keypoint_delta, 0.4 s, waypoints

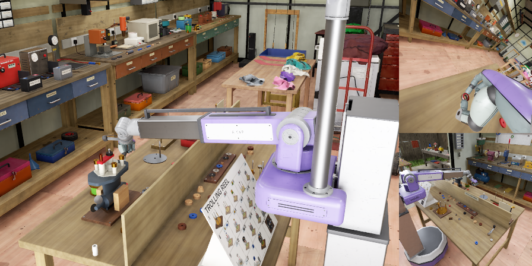R -349 829 1811, 0 100 0, -16 0 99, 1, tips 18 33 104, 18 63 104, 7 34 79, -8 30 71, -18 31 64. Base. Camera 907, 0 36 93, 100 0 0

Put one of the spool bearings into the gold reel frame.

R500471500499499504500499495t500502499i500499500m500500500r500500499l501500501
